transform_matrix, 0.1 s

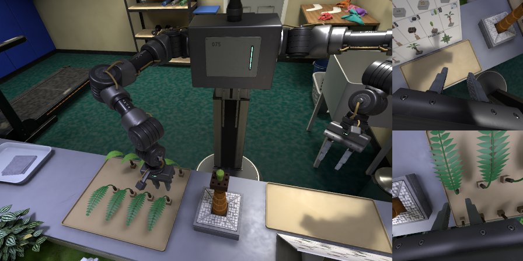R 556 -230 141, -4 1 -100, -8 -100 -1, 34. L 473 344 273, 32 -27 -91, -64 -77 0, 43. Base. Camera 993 24 845, -73 -17 -66, -17 98 -7
right matrix: 0.996 -0.076 -0.045 0.556 -0.076 -0.997 0.009 -0.230 -0.046 -0.006 -0.999 0.141; gripper: 0.034
left matrix: 0.697 -0.639 0.325 0.473 -0.579 -0.769 -0.272 0.344 0.424 0.002 -0.906 0.273; gripper: 0.043
base: 0.000 0.000 0.000

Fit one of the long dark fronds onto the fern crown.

right matrix: 0.996 -0.077 -0.044 0.556 -0.076 -0.997 0.009 -0.230 -0.045 -0.006 -0.999 0.135
left matrix: 0.697 -0.639 0.325 0.473 -0.578 -0.769 -0.273 0.345 0.424 0.002 -0.906 0.273
base: 0.000 0.000 -0.001
